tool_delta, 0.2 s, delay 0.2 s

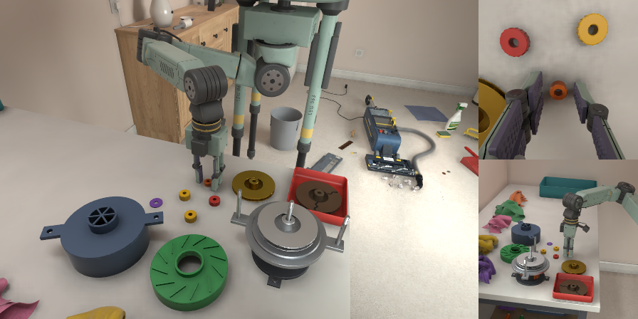R -58 467 548, 0 100 0, -94 0 35, 35. Base. Camera 489, 3 59 80, 100 -4 0

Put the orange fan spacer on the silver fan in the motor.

R500500501500500500479 B500500500
